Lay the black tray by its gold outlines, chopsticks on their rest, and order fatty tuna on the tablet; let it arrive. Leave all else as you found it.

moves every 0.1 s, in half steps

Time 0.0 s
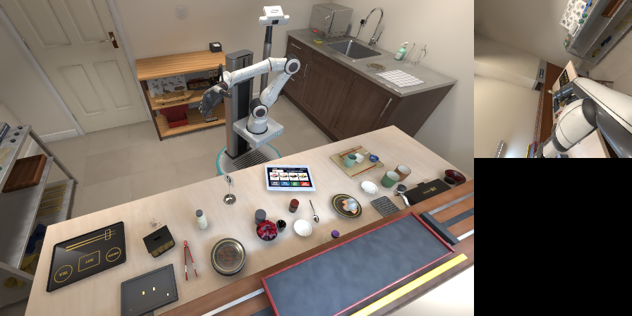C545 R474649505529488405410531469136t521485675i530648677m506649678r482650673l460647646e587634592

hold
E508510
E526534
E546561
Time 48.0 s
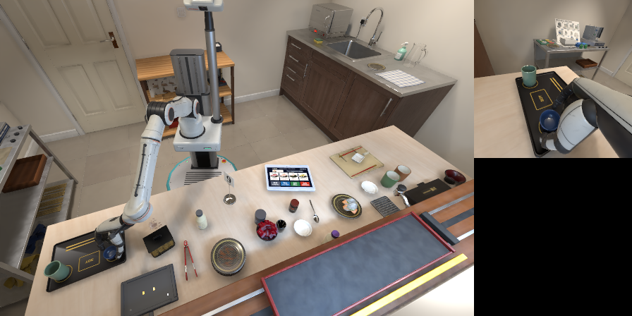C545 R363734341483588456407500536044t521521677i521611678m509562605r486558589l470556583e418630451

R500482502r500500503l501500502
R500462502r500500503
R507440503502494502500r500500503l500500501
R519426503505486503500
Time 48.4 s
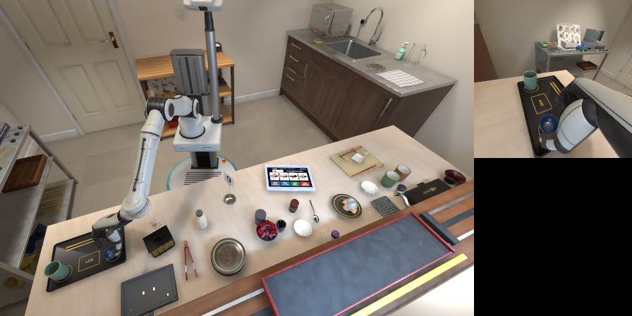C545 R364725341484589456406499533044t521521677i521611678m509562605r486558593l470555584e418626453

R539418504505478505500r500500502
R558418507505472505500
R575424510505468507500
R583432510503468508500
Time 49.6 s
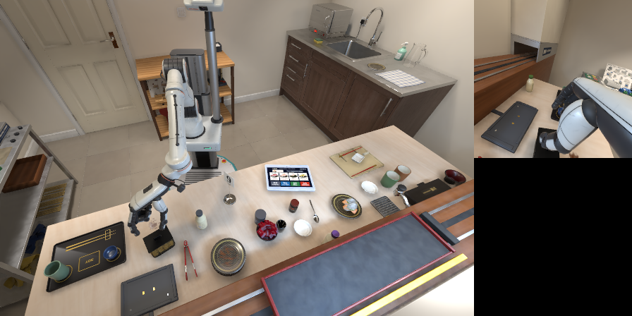C545 R417691347497590457409480464044t521521677i521611678m509562605r486557594l469555585e434597482

R591494511499472504500
R579498509499478504500
R564502508500484502500
R548502506500488502500
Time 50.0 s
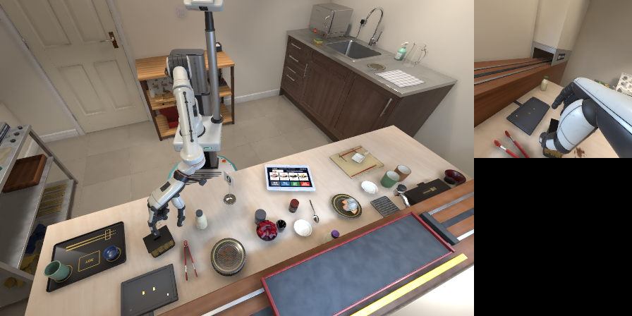C545 R437691349501590457417476449044t521521677i521611678m509562605r486557594l469555585e438595485

R525502504500492500500
hold
hold
hold
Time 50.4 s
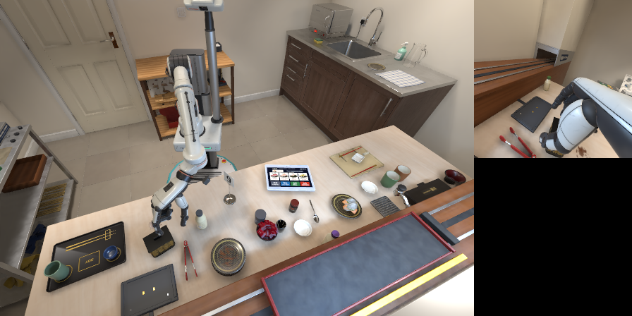C545 R439692349502590457419476447044t521521677i521611678m509562605r486557594l469555585e439595486

hold
B500505506
B500515517
B499527529
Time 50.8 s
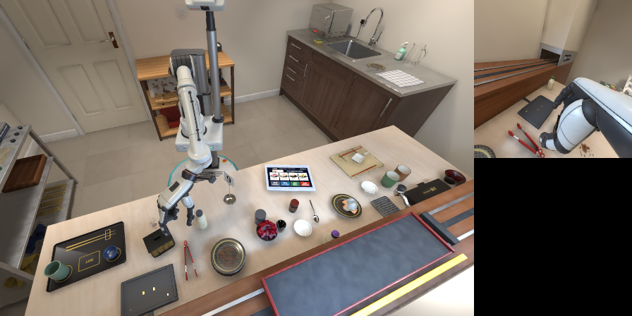C545 R449692349504590457421477444044t521521677i521611678m509562605r486557594l469555585e443595486

R505498503 B498537541
B497545551
B496552559
B496559567
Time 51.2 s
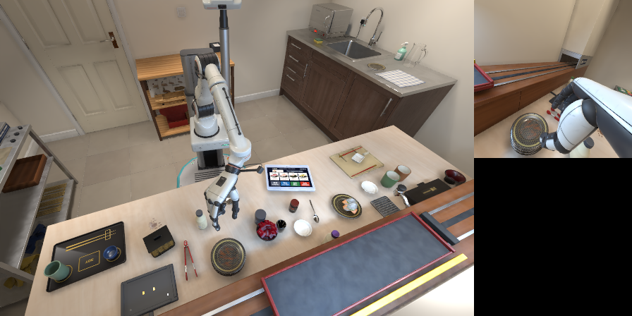C545 R500692357511590458430477432044t521521677i521611678m509562605r486557594l469555585e469595491

B495564573
B495566575
B494568578
B494567577
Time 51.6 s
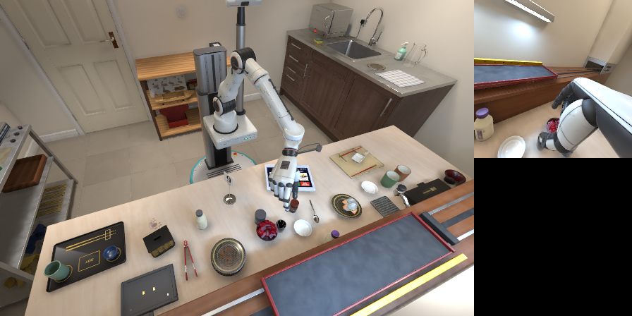C545 R570692382520590462448477418044t521521677i521611678m509562605r486557594l469555585e508595505

B494564573
B495560568
B496554562
B497545552
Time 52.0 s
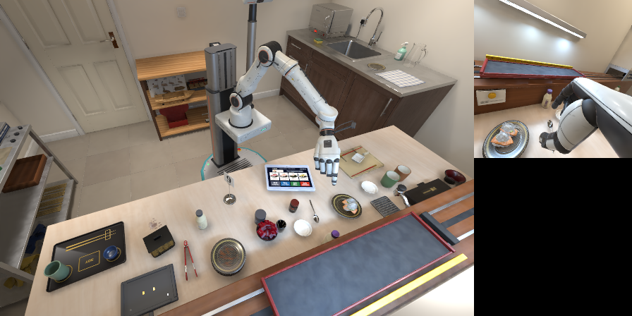C545 R623692417526590466465476410044t521521677i521611678m509562605r486557594l469555585e541595526

B498537542
B499527531
B500517520
hold
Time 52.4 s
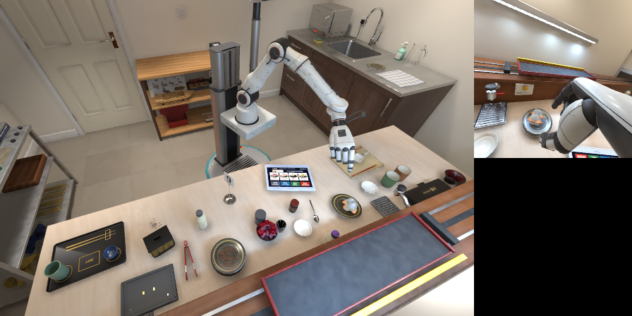C545 R643692434529590468472476407044t521521677i521611678m509562605r486557594l469555585e554595538

hold
hold
hold
R501500503
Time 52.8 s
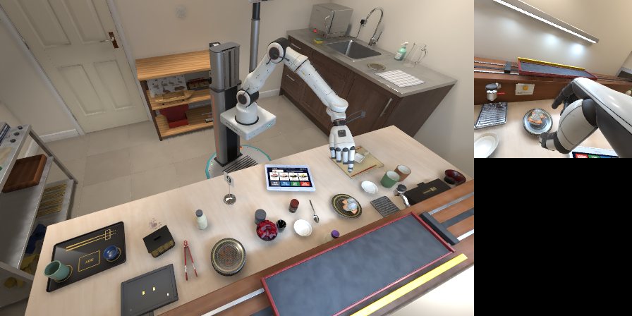C545 R643692433529590468472476407044t521521677i521611678m509562605r486557594l469555585e554595538

R512506514502494504500
R528514531504488509500
R543520544506482513500
R553526552509478517500
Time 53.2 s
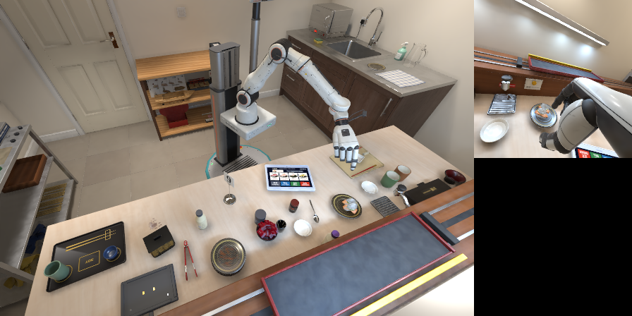C545 R648695439526593473481477404044t521521677i521611678m509562605r486557594l469555585e557596539

R558528555508474521500
R560528556508472521500
R559528558508472521500
R555528556506472522500
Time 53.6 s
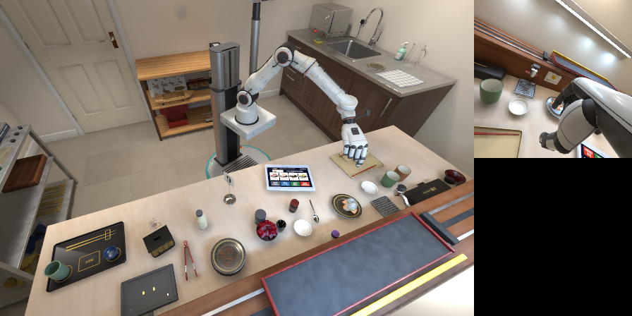C545 R661702452514597483504482402044t521521677i521611678m509562605r486557594l469555585e564600539

R554526553506472522500
R554526553506472522500
R556526554503472523500
R554528553501472522500
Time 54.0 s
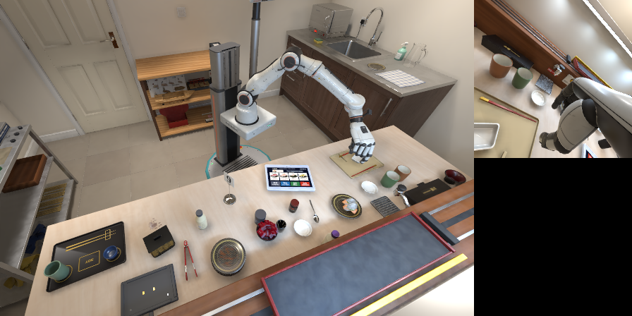C545 R674709466497599486530488405044t521521677i521611678m509562605r486557594l469555585e573606540

R553528555499472521500
R555528556498472522500
R557528557497472521500
R558530560497472521500
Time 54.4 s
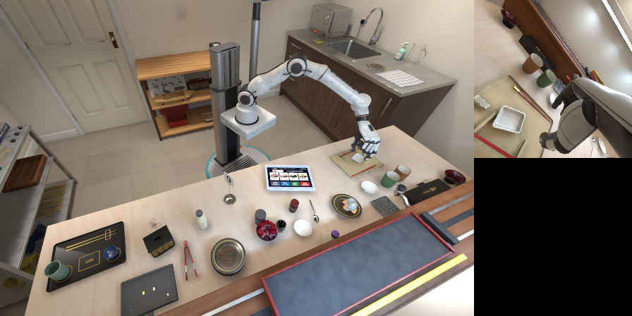C545 R686716478483597483550493414044t521521677i521611678m509562605r486557594l469555585e583615543

R555530560496474519500
R548530552494476518500
R530540532496478514500
R509550512496482511500
